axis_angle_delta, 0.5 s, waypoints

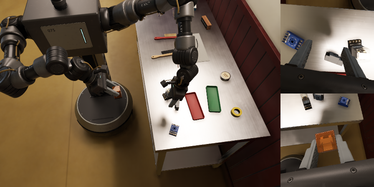R 451 218 1097, 9 64 -76, 98 6 17, 34. L 466 481 975, 5 -27 -96, -99 14 -9, 61. Camera 953 301 1866, -52 3 -85, 12 99 -4

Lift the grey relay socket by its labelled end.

right position: 0.0 0.0 0.0; gripper: 0.0
left position: -2.4 4.8 -2.9; rotation: 0.93 0.08 -0.36 20.2; gripper: 7.4
